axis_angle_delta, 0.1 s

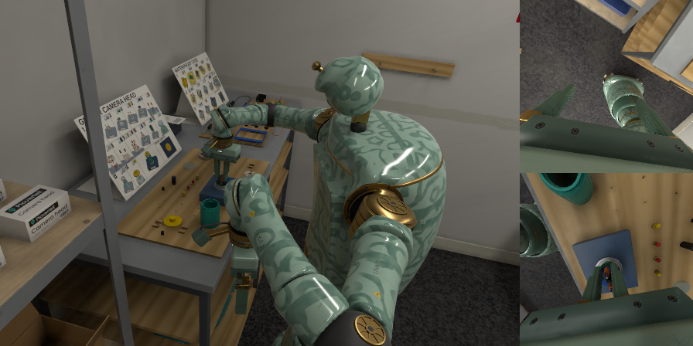R 420 -262 953, 0 -1 -100, 96 -29 0, 17. L 341 271 1021, 0 0 -100, -1 -100 0, 110. Base. Camera 359 801 1586, -5 -87 -50, -100 2 8

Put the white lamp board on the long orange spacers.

right position: 0.0 0.0 0.7; rotation: -0.28 -0.94 0.19 0.1; gripper: 2.3
left position: 0.0 0.0 0.0
